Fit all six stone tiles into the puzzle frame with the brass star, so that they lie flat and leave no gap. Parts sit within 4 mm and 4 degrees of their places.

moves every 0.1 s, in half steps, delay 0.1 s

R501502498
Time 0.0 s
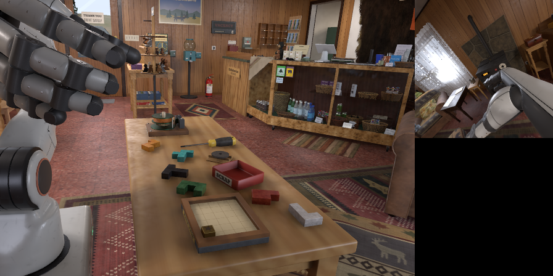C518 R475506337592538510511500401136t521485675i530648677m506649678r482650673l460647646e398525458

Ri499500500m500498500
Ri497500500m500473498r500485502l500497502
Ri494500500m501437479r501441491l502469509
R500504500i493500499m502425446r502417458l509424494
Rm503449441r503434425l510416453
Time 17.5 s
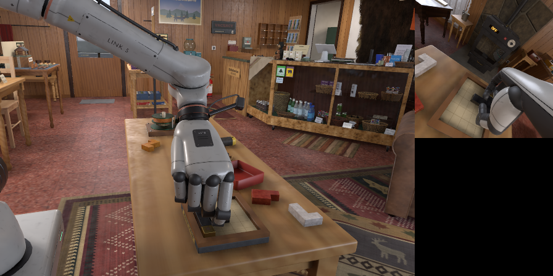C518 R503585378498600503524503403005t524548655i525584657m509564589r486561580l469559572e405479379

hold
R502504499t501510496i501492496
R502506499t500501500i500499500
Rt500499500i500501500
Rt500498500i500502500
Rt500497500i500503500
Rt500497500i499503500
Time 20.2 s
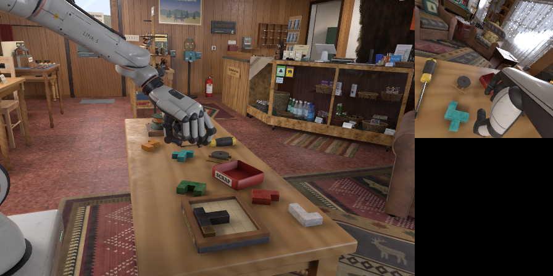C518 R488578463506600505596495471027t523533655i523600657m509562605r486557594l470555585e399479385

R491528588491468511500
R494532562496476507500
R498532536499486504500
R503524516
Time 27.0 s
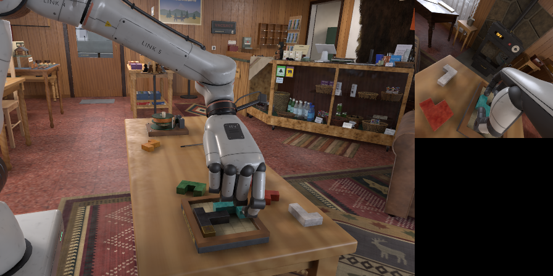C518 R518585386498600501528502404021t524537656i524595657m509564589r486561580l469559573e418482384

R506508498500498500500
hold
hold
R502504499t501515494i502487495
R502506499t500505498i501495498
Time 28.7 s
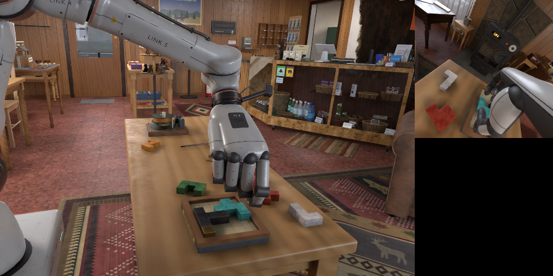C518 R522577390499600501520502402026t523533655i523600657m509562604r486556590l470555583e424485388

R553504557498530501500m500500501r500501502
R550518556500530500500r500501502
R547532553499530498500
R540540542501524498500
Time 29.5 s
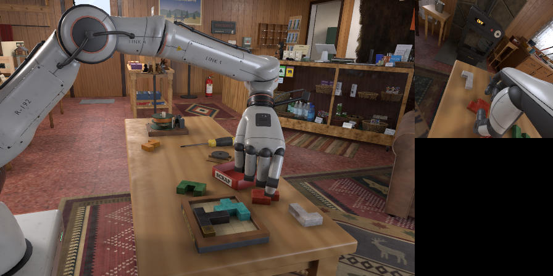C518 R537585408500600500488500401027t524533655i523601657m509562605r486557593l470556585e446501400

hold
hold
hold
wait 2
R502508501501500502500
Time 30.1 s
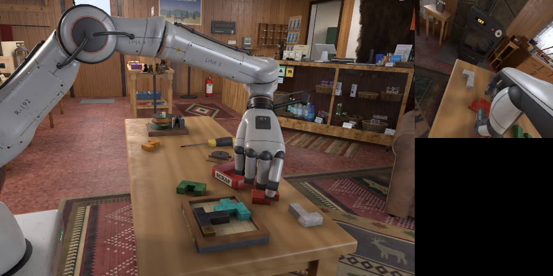C518 R537585407500600500488500401027t524533655i523601657m509562605r486557593l470556585e446501400

R501512504501498504500
R503514503
R504514501
R504514499
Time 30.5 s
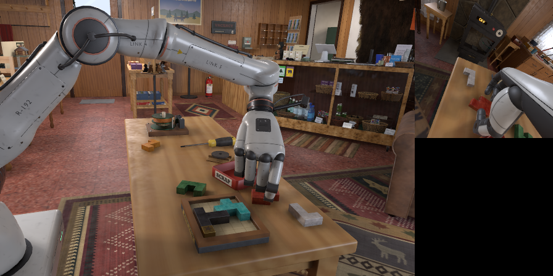C518 R537587408499600501489500401027t524533655i523601657m509562605r486557593l470556585e447501400

R502512499t500505500i500498500
R502508499t501507500i501492500
R504506499i501495500
R504504499t500499500i501495500
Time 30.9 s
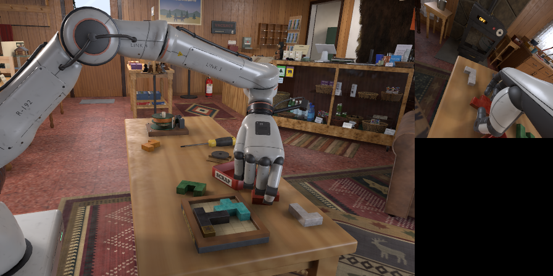C518 R536589408499600501489501401020t524538655i524596657m509562605r486557593l470556585e447502400

Rt500501499i501497499
Rt500507497i501491496m500500496r499501497l500500497
Rt501514495i502487494m500499495r500500496l501500496
Rt501516495i502486494m500500495r500500496
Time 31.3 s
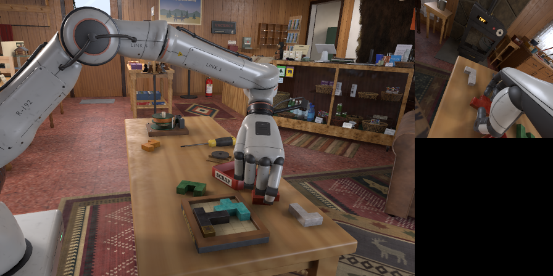C518 R536589408499600501489501401020t524537654i524595656m509562602r486557591l470556582e447502400

Rt502517494i503484493m500500495r500500496l501501496
Rm500500496r500500496
R504494499m500500496r500501496l500501497
R502482499500502500500m500500496r500501496l500501497
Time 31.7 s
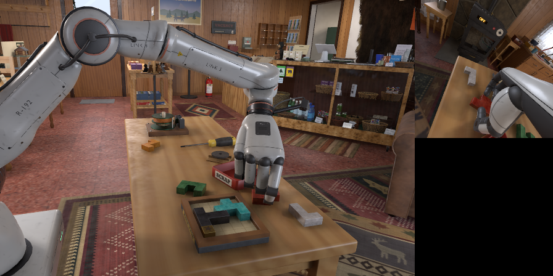C518 R536588408499600501489501401020t524537655i525594657m509562596r486557586l470557578e447501400

R492468494500512500500m500500496r499501496l500501497
R478460488500522500500m500500496r499501496l500501497
R470464484500530500500
R467472481498534501500m500501497r500502498l500501498
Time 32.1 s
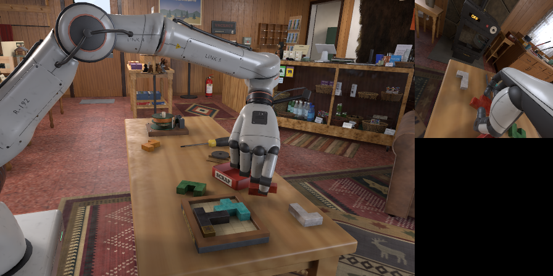C518 R532580406500600501475501403020t524537655i525594656m509562591r486558581l469558574e445499399

R465480479499536502500
R463482480501536502500
R463488480501536502500m500501499r499502499
R463490480499536502500
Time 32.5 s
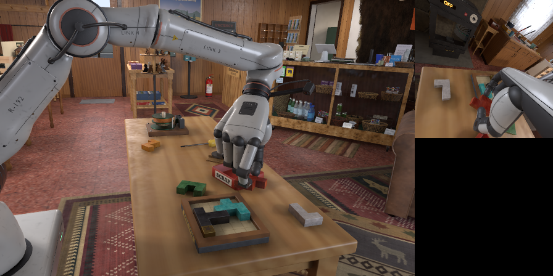C518 R523576402500600501450501413021t524537655i525594656m509563589r486560580l469559573e443497396

R465492479499536502500
R463494480501536502500
R463496480501536502500
R463496480499536502500
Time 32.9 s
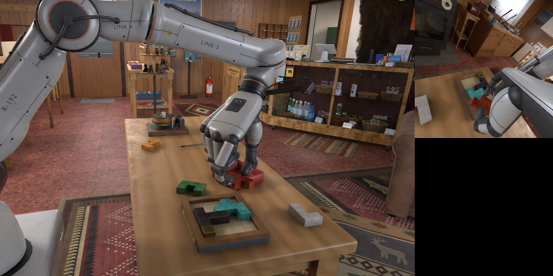C518 R515573398500600500429500429021t524537655i525594656m509564589r485561580l469559573e441494392

R465498479499536502500
R465500479501536502500
R463502480501536502500
R463506480501536502500
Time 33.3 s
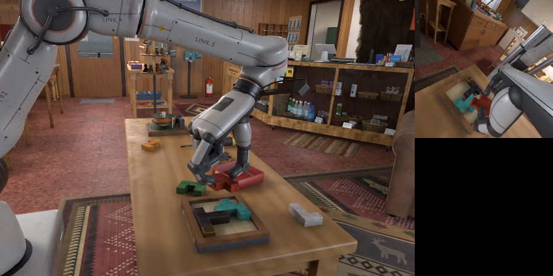C518 R506573394500600500413500451021t524537655i525594656m509564589r485561580l469559573e438492388

R465512479501534502500
R469516480501532502500
R479522487501524502500
R487526491501514502500
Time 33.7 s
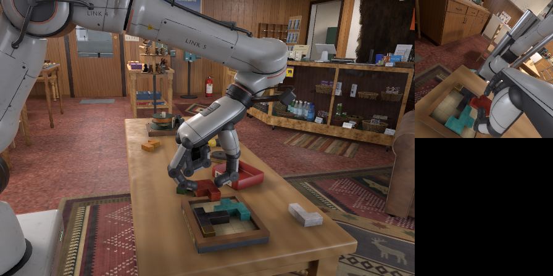C518 R499576390500600500404500472021t524537655i525594656m509564589r485561580l469559573e435489384

R496522495
R501512498
R504506499500500500500
hold
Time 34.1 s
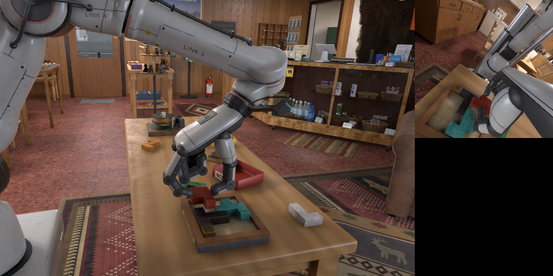C518 R498579389499600499403499475021t524537655i525594656m509564589r485561580l469559573e435489384

hold
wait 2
R503502503502500499500
R504504507501500498500
R503506503501498496500
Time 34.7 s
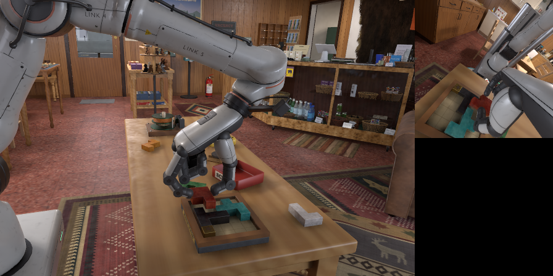C518 R498579390501600500403500475021t524537655i525594656m509564589r485561580l469559573e434489384

R502508499503498495500
R502508499
R504508499
R504508499t502518493i502485494
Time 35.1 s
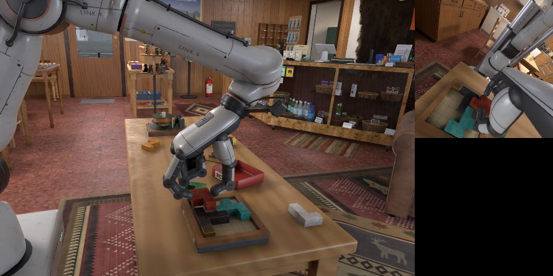C518 R498580390503600501404503474021t524537655i525594656m509564589r485561580l469559573e433488384

R504508499
hold
hold
hold
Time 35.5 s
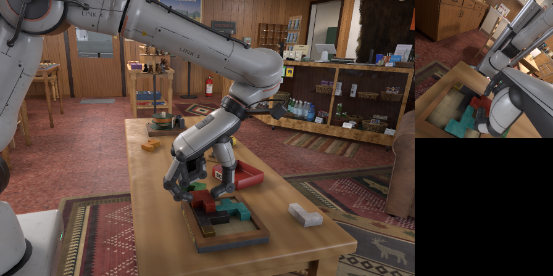C518 R498581390503600501404503474021t525537655i524595657m509564589r485561580l469559573e433489384

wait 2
R502496499499498504500
R502490499498496507500
R502496499498496507500
R504506499499496504500
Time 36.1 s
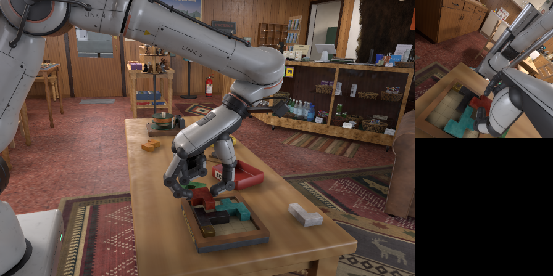C518 R498579390499600500404499472021t525537655i524595657m509564589r485561580l469559573e435489384

R504508499
R504508499501498502500
R502508499
R504508499
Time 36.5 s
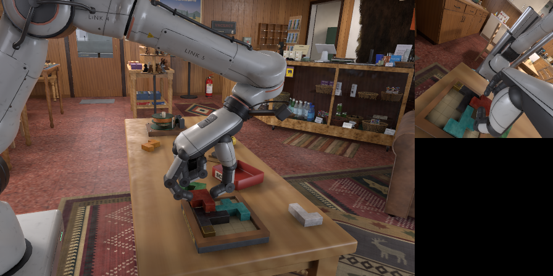C518 R498581390498600500405498470021t525537655i524595657m509564589r485561580l469559573e436490385

hold
R502506499
hold
hold
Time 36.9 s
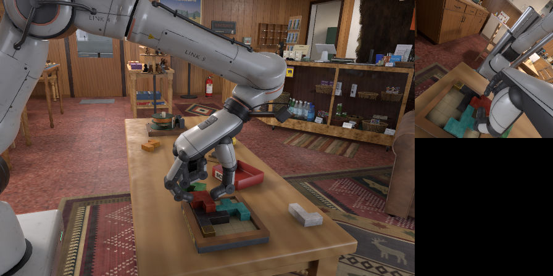C518 R498581390498600500405498470021t525537655i524595657m509564589r485561580l469559573e436490385

hold
R502496499
R502490499502502499500
R502494499504502501500
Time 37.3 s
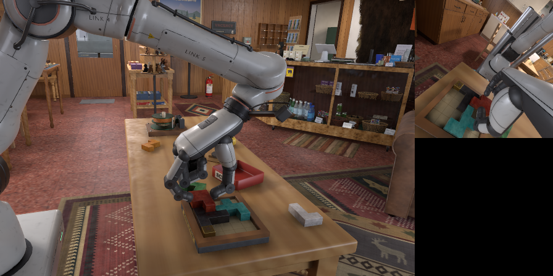C518 R498580391498600501405498470021t525537655i524595657m509564589r485561580l469559573e435490385

R503504497506502500500
R505510496
R504508499
R502508499
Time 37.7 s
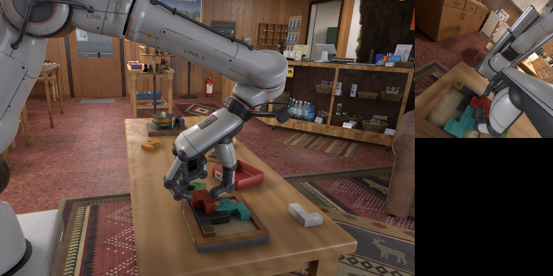C518 R498581390498600503404499471021t525537655i524595657m509564589r485561580l469559573e435490384

R502510499
hold
hold
hold
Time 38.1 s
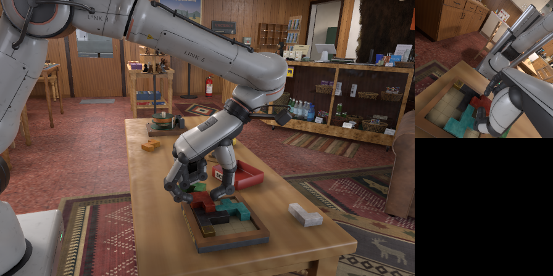C518 R498582391498600503404499471021t525537655i524595657m509564589r485561580l469559573e436490384

hold
hold
R503506497501502502500
R503512495503504503500
R501516496
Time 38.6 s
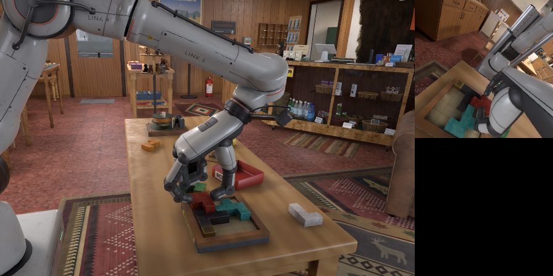C518 R498583390497600504404499472021t525537655i524595657m509564589r485561580l469559573e436490384

R499516498
R500514500t501517494
hold
hold
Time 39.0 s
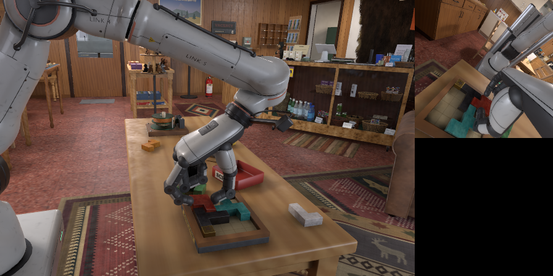C518 R498584390497600504404498473022t525535656i524593655m509564589r485561580l469559573e437490384

hold
R502510499t500510496i501494498
R502512499t500500499i500500501
Rt500499500i500501500
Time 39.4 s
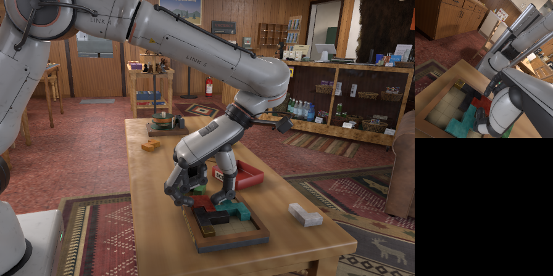C518 R498585390497600505404498473022t525535655i524593656m509564589r485561580l469559573e437491384

Rt500498500i500502499
Rt500497500i500503499
Rt500497501
Rt500497500
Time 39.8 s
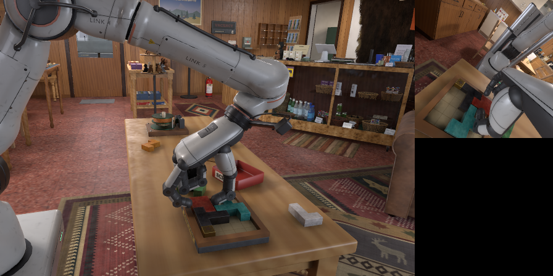C518 R498585390497600505404498473025t525533655i524596655m509564589r485561580l469559573e437490384

hold
Rt500497500
Rt500498501
R502494499
R504484499
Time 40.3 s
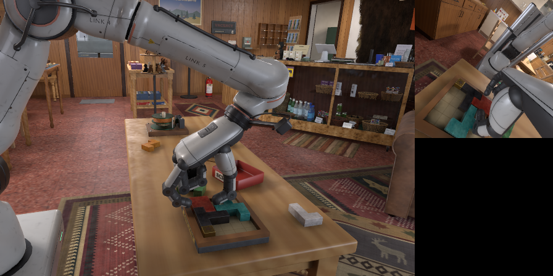C518 R498585390497600505404499473028t525531656i524596655m509564589r485561580l469559573e437490384

R508476500500492500500t499501500i499502501m500499505r501498503l500498503
R515476500499480502500t498502499i499501502m500498517r501496511l501496510
R521480500498470501500t499507499i500497502r501497513l501497511
R527488498498464501500t501512499r500499509
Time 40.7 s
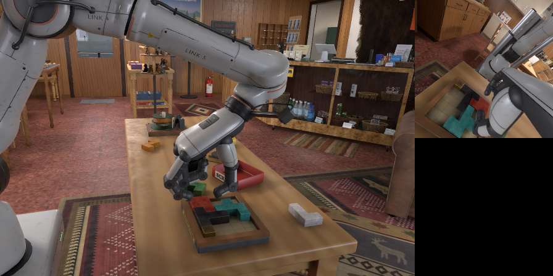C518 R499579390497600504407498463026t523532655i524597656m509561601r486557587l469555580e436490385

R529492498498462501500t501507500i501495500r499500504l501500503
R527494500498462501500t501503499i501495499
R525494501500462500500
R527496500499462498500t500501500i500498500
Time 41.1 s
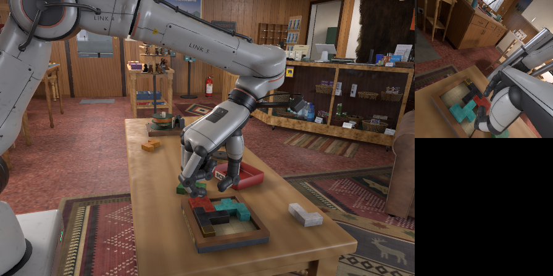C518 R504577390495600503421498438014t524541655i525591656m509562605r486557594l470555585e436491387

R527496500499464498500t500502500
R527498500498464499500t499500500
R527498500498462499500t500503499i501496499m500500499r500500499l500500499
R527498500499462498500t500502500i500500499m499500500r501500500l500501500
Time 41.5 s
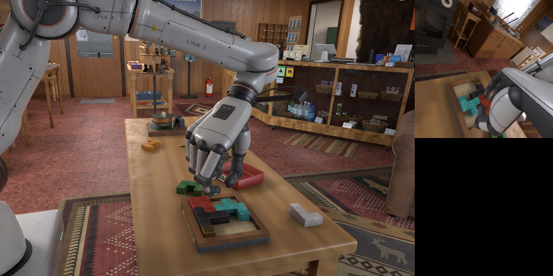C518 R510576390495600501442498419012t524542654i525590657m509562605r486557594l470555585e435490389

R525498501500462500500i499501500r500500501
R525500499500462500500m500500501r500500501l501500500
R527500500499462498500
R525500501499464498500
